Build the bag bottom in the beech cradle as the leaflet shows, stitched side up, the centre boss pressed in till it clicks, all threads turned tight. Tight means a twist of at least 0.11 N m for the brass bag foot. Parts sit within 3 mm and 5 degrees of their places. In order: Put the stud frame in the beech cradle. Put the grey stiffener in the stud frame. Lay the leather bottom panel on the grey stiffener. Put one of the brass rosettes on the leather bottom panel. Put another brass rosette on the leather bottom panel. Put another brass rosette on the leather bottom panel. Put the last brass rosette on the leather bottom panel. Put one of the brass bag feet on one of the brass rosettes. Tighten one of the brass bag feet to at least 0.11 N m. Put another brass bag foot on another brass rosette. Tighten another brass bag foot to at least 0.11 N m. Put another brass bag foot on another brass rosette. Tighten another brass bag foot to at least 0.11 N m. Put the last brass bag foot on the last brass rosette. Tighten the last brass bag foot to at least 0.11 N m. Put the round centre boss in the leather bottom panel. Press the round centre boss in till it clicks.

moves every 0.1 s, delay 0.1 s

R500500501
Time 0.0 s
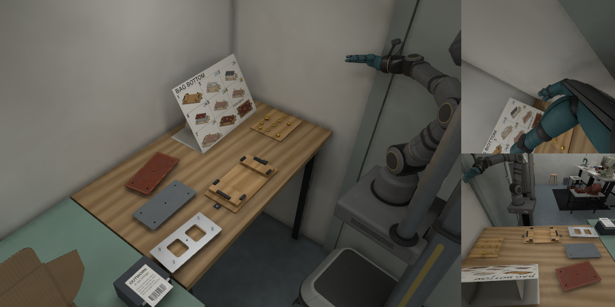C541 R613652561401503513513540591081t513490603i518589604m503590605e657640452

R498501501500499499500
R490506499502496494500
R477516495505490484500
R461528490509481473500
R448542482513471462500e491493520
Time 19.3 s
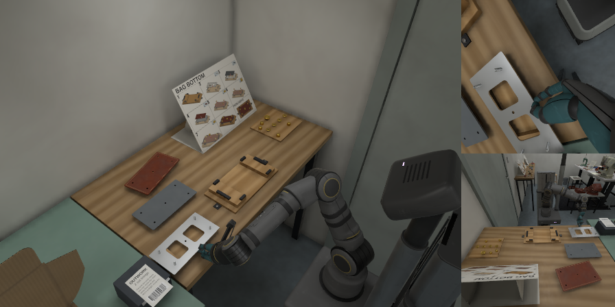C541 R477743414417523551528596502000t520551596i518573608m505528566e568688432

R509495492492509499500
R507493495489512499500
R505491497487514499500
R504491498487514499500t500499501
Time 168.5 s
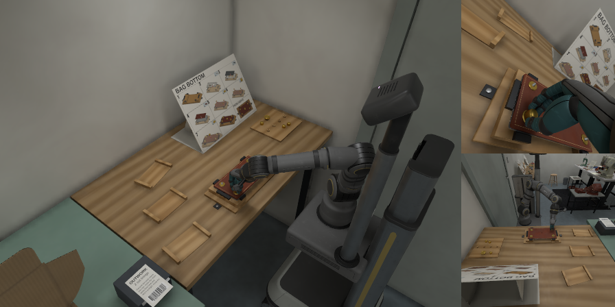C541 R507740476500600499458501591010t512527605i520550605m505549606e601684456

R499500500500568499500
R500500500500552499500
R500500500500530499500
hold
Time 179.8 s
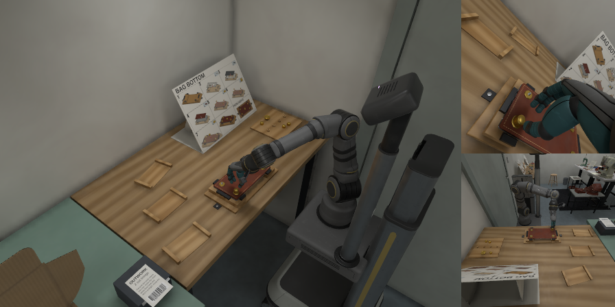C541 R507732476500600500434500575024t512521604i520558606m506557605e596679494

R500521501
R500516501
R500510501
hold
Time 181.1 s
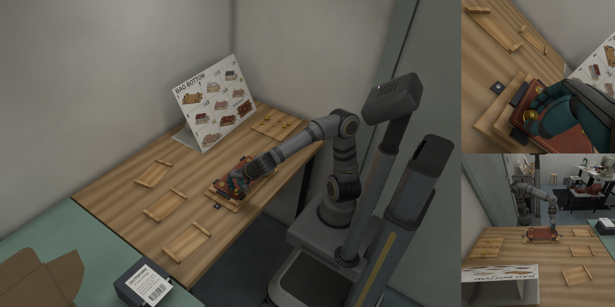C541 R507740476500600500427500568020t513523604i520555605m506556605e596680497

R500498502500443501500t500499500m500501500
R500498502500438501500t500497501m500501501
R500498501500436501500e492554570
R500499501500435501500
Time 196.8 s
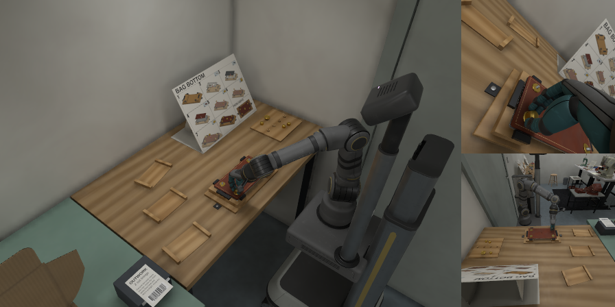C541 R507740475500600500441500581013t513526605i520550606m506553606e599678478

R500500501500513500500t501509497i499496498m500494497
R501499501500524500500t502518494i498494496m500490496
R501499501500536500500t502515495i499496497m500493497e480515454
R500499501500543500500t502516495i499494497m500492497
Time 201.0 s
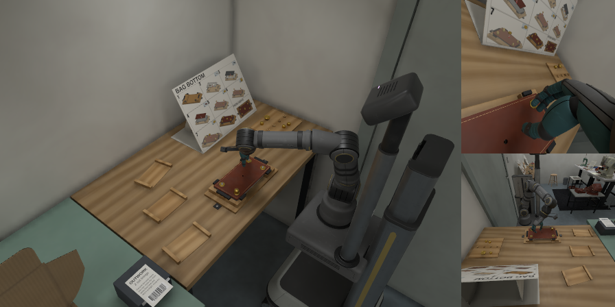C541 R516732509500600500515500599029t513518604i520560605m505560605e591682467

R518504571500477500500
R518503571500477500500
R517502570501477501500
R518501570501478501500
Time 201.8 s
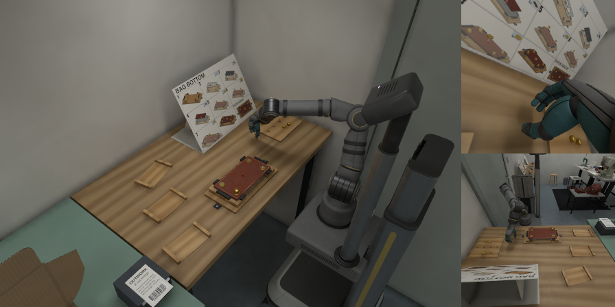C541 R527734552500600500467500594029t513518604i520560605m505560605e615684512

R519506570501477501500
R519510569501477501500
R517516565501478500500e513538538
R516520559501480500500e508540536
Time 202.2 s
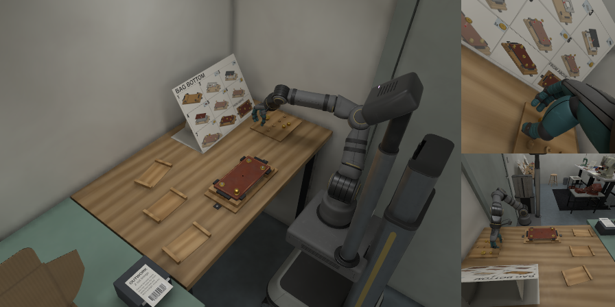C541 R533735575500600499444500583029t513518604i520560605m505560605e622694524

R512520547501484500500
R509515533501489500500
R505509519
R502504509500497500500
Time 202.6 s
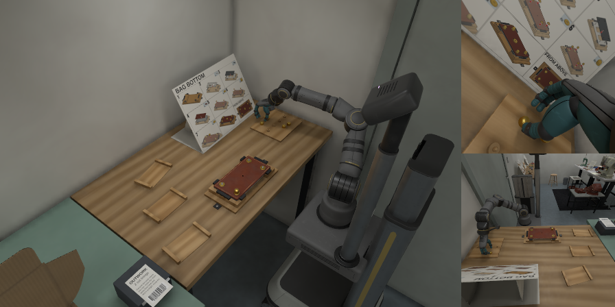C541 R538741593500600500428500569029t513518604i520560605m505560605e624705534

R501501503
hold
hold
hold
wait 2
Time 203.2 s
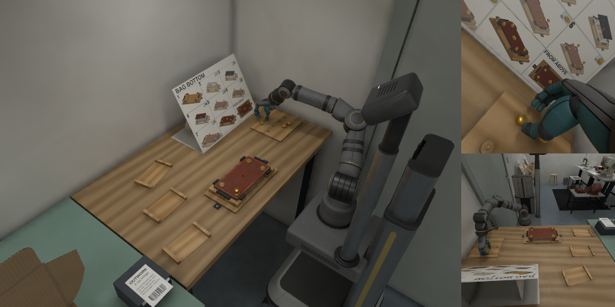C541 R538742594500600500427500568029t513518604i520560605m505560605e624707535

R499500500
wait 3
R500503499
R500507499
R500512499
R500515499501500500500
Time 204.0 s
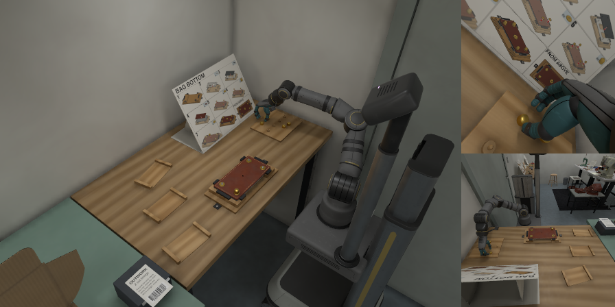C541 R538743594500600500427500568029t513518604i520560605m505560605e624707535

R500515499
R500513499
R500508500
hold
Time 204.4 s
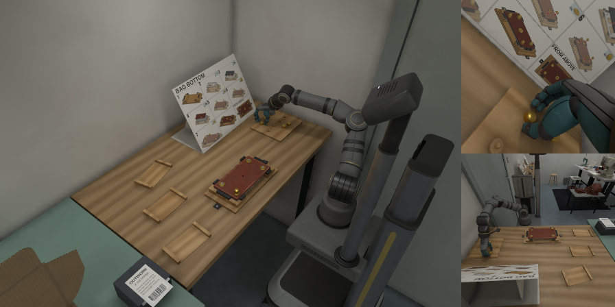C541 R538748593500600501427499568029t513518604i520560605m505560605e625707535

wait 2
R500500500t500502500i500498500m500497500
Rt500505500i500496500m500495500
Ri500496500m500495500
Rt500504500i500496500m500495500
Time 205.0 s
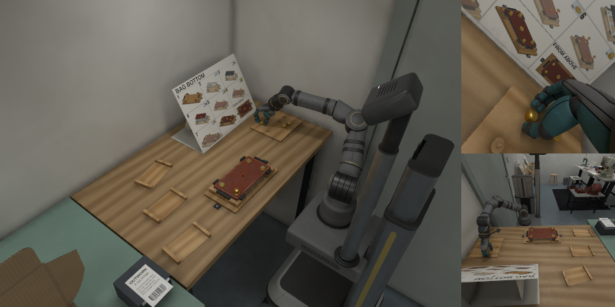C541 R538749594500600501427499568026t513520604i520558605m505558605e626707535

Rt500504500i500496500m500495500
Rt500504500i500496500m500495500
Rt500504500i500495500m500495500
Rt500504500i500495500m500495500
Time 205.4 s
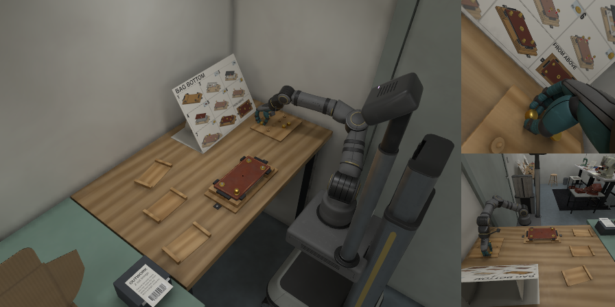C541 R538749594500600501427499568015t513525604i520553605m505552605e626707535

Rt500499500i500495500m500500499
Rt500504499i500499499m500498499
Rt501509497i499498498m500497498
Ri499499499
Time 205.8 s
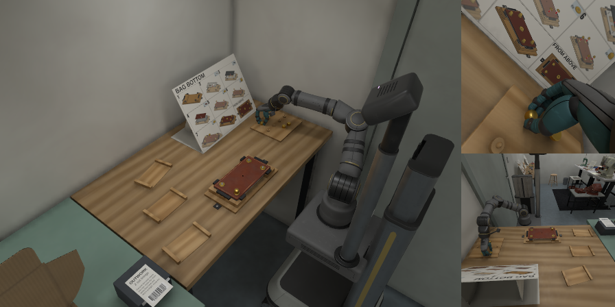C541 R538749594500600501427499568013t513525605i520550606m505550605e626707535

Ri499497499m500496499
hold
hold
R500495500t500507498
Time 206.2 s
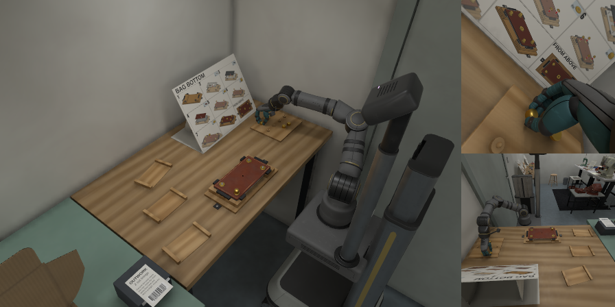C541 R538749594500600501427499568011t513527604i520551605m506550605e626707535

R499490499
R498484496500497500500i499495499m499495498
R495479490500493499500
R491476480500487499500e500501502
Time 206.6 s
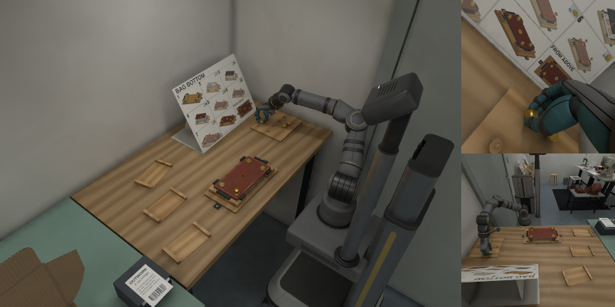C541 R538746593500600501426499568011t513527604i520551605m506550606e625707535

R487476470500481500500m500496498
R483481459499478500500
R480488452499476500500
R478493448500475500500t500509498
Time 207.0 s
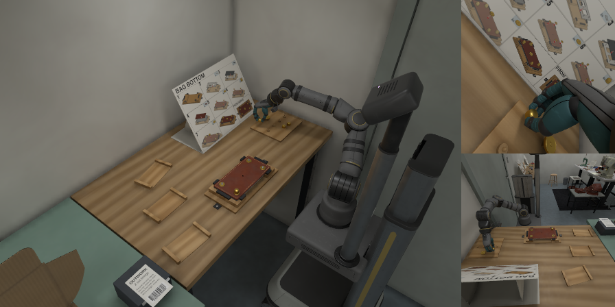C541 R535739585500600501415500553010t513527604i520551605m505549605e626707535

R477495447500475500500t500510497m500495498e497506504
R477496447500475500500e494507506
R477496446499475500500e491507507
R478496446499475500500i500495498e488506507
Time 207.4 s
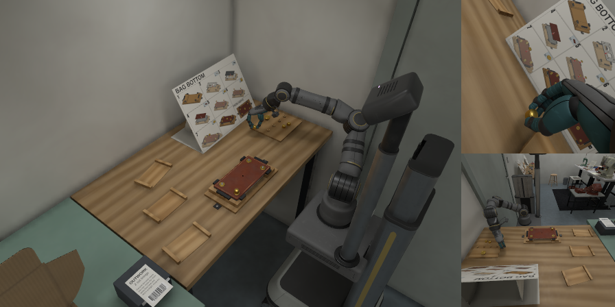C541 R527737568500600501404500528010t513527604i520551605m505549605e625708536

R477496446499475500500e485506508
R477496446499475500500e481505508
R477496446499475500500e478504507
R477496446500475500500e475504507
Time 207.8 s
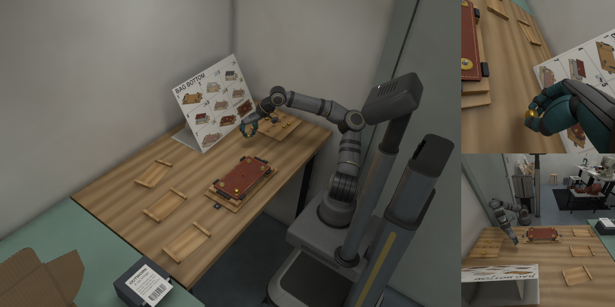C541 R520736550500600501400500500010t513527604i520550605m505549605e620710539

R478496447500475500500
R478496447500476500500
R477496447499476500500
R477496446499475500500
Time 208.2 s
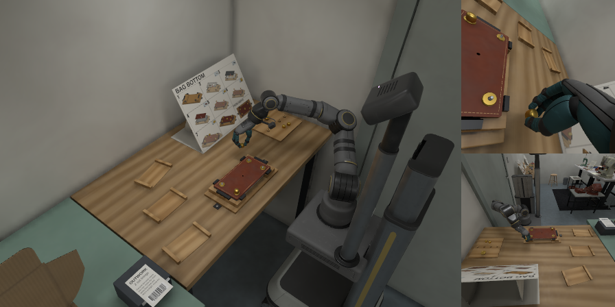C541 R514734534500600501403500475010t513527604i521550605m505549605e612711541

R477496446499475500500e460505500
R477497446499475500500
R478498446500475500500
R478499446500475500500
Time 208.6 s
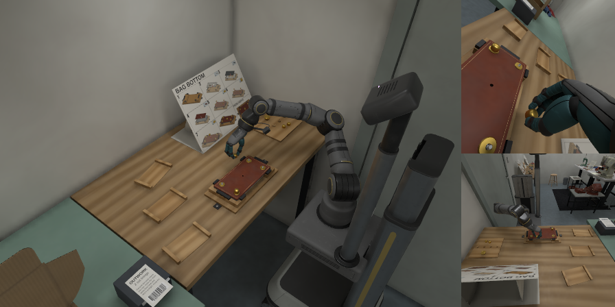C541 R505733514500600500416500446010t513527604i521550605m505549605e599711540

R478499447500476501500
R478499449499477501500e455506485
R480499453499479500500e457507483
R485500463499483500500
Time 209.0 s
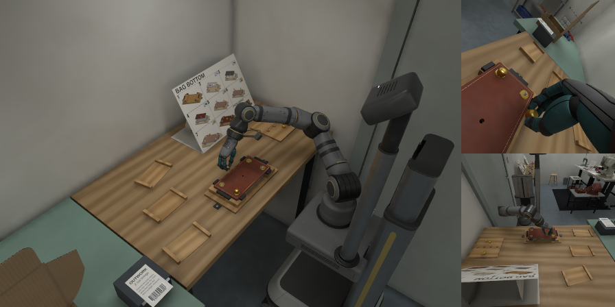C541 R498733497500600500434500425010t513527604i521550605m505549605e584712537

R490500474500488500500
R495500486500493501500
hold
hold
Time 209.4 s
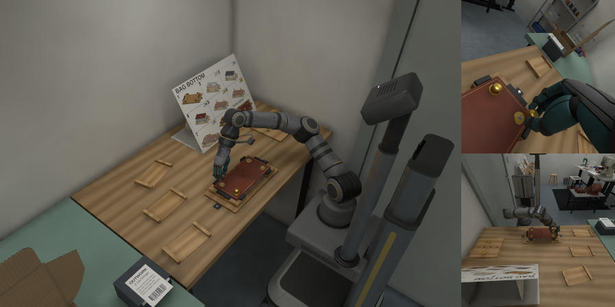C541 R494733486500600500447500415010t513527604i521550605m505549605e575714532

R500499500
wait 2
R500503500
R500507500
R501513500
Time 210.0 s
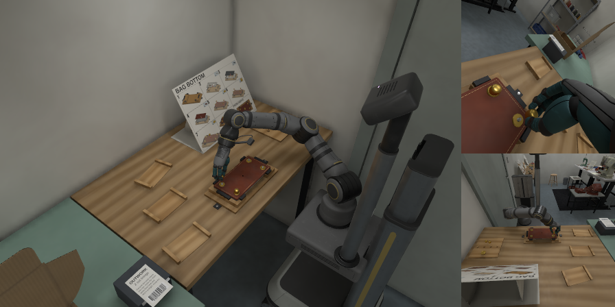C541 R493733486500600500448500415010t513527604i521550605m505549605e574714532

R501516501
R501515501
R501512501
hold
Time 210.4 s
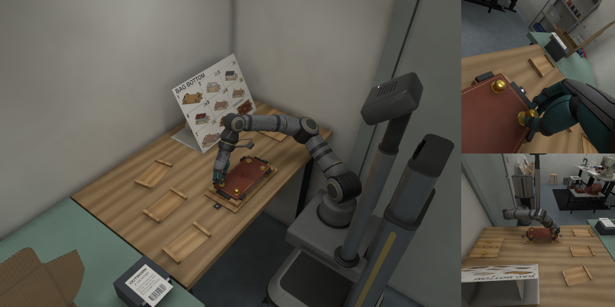C541 R494738486500600500448500415010t513527604i521550605m505549605e575715533

R500503500
Rt500508498m500496498
Rt500510497
hold
Rt500511497
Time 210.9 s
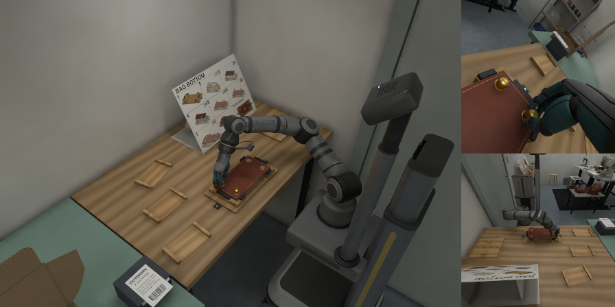C541 R494740486500600500448500415010t513527604i521550605m505548605e576716534

R500500500500504499500t500513496i498494498m500496498
R500500500500511500500m500495498
R500499500500526500500e520483502
R500499501500545500500
R500499501500560500500t502514496e540449482
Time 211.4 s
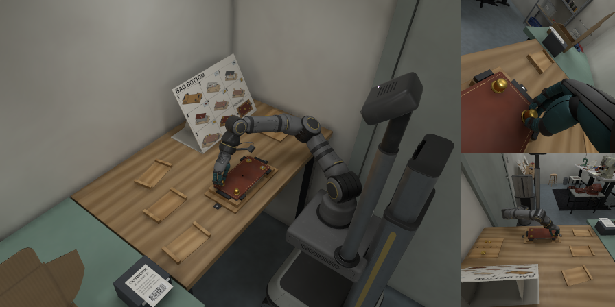C541 R494740486500600500439500421010t512527604i520550605m506549605e578714534

R500499500500569500500
R501499500500571500500e531433442
R501500499500572500500
R501501499500573500500e504452420
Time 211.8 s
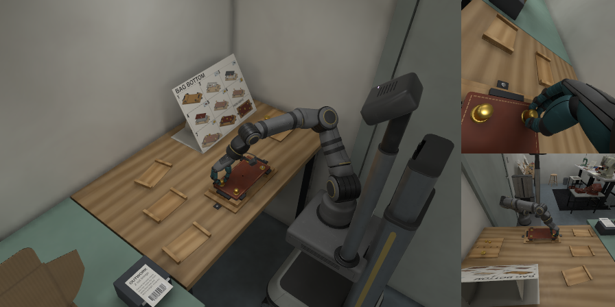C541 R494740486501600501402501481010t512527604i520550605m506549605e590695525

R501500499500573501500
R500499500500573502500e471490448
R500498500501573502500
R500499500501573501500
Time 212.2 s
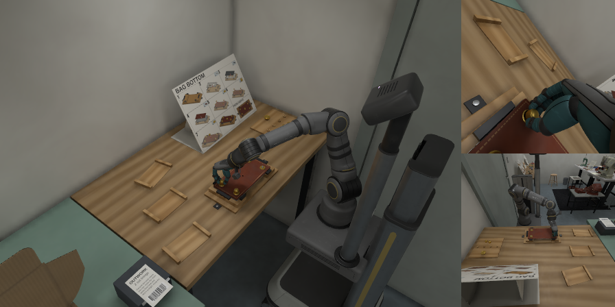C541 R494740486502600499413502550010t511528604i520550605m506549605e589683502

R500500499502574500500
R501500499502574499500t504513496m499493497
R501501499502574498500e441540468
R501501498501560499500
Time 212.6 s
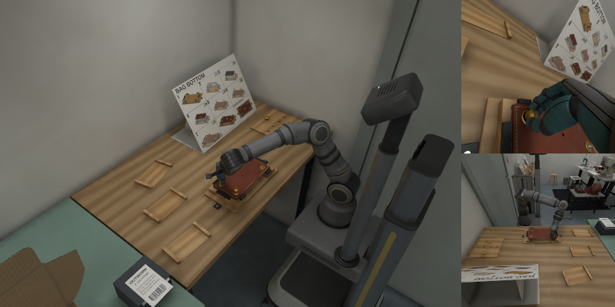C541 R494739486499600498478501597010t511527604i520550605m506550606e571690495

R501500498501538499500e473522476
R501500498
hold
hold
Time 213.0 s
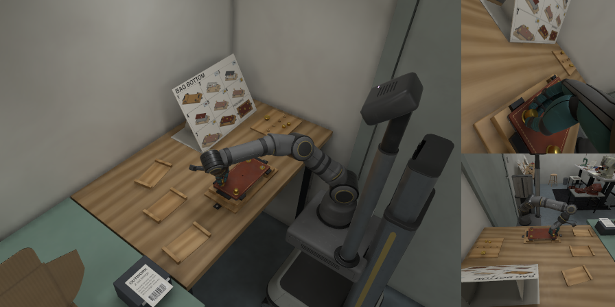C541 R494739486499600500540500592010t513528604i520550605m505549605e560699487

R501500499
Rt502509497i499495498m500495497
Rt500503499i500498499m500498499
Rt500499500i500501500m500501500
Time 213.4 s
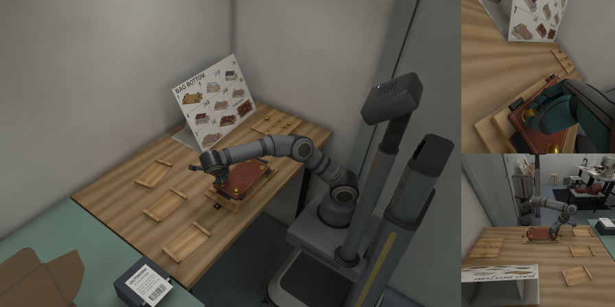C541 R494739486500600500541500591010t514528604i520551605m505549605e559699487

Rt499498500m500501500
Rt500498500i499501500m500502500
Rt500497500i500502500m500502500
Rt500497500i500503500m500504500
hold
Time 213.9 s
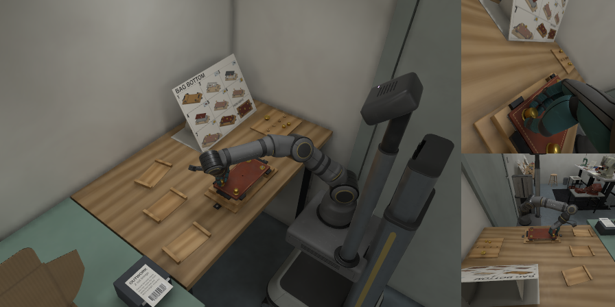C541 R494740485500600500541500591016t514525604i520555605m505552605e559699487

Rm500502500
Rm500502500
Ri500499500
Rt499499500
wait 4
R501500502
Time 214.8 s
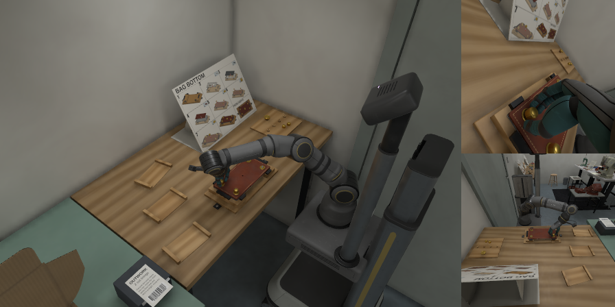C541 R494740485500600500541500591021t513523604i520555605m505556605e559699487

hold
hold
hold
R500499501500493500500
R500499502500482500500e515486500
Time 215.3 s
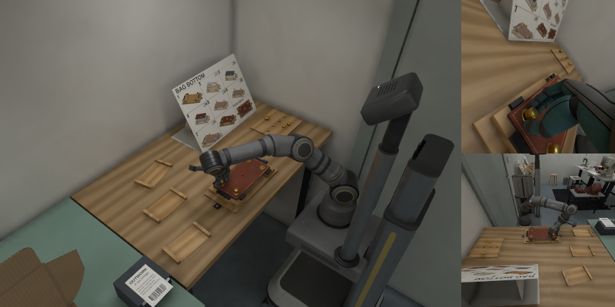C541 R494740486500600500541500591021t513523604i520555605m505556605e559699487

R500499502500463500500
R500499501500446500500
R501499501500434500500
R501499501500429500500
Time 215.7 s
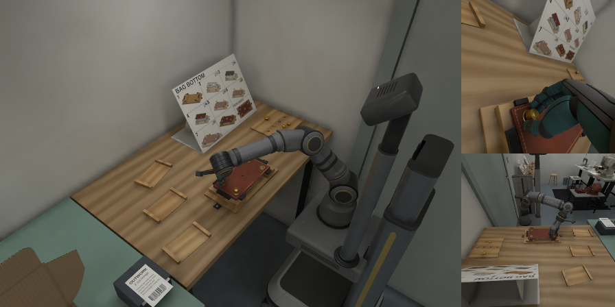C541 R494740486500600500509500600021t513523604i520555605m505556605e567692488

R502499500500428500500
R502499500499428500500
R502499500499432501500
R500499501499436501500
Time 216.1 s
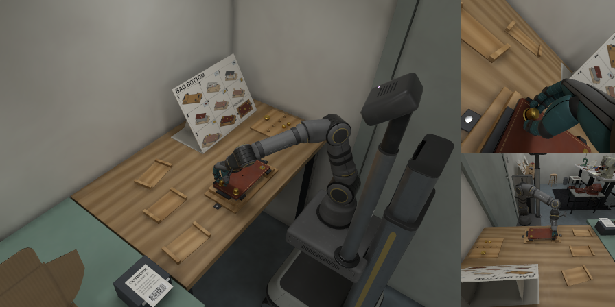C541 R494740486502600500434501575021t513523604i520555605m505556605e588681489

R499498502500440502500
R498498502500441502500
R498497503499441502500
R498498503499437502500
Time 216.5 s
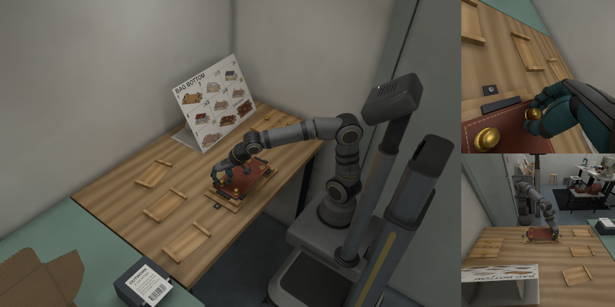C541 R495740485502600501400502506021t513523604i520555605m505556606e597679486

R498498502498432501500e477512551
R499498501498428501500
R499497501498426501500
R500498501498426501500
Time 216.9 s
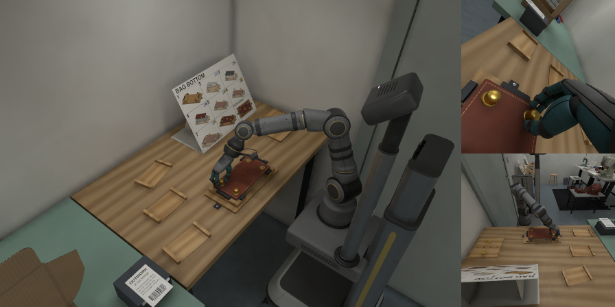C541 R494740486501600501423502436021t513523604i520555605m505556606e591681499

R500500502498426500500
R500501502499427499500
R501502502500431499500
R501503502500450499500
